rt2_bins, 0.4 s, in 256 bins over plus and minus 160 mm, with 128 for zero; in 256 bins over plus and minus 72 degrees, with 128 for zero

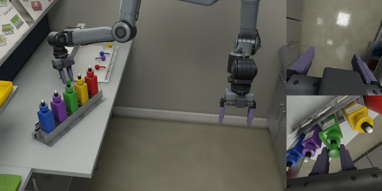R 312 -483 243, 10 24 -97, -93 37 0, 28. L 343 352 359, 16 7 -99, 42 -91 0, 94. Base. Camera 1348 508 1183, -70 -38 -60, -48 87 1

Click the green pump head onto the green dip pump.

0 128 128 130 128 128 128 255 128 128 128 128 128 128 0 128 128 128
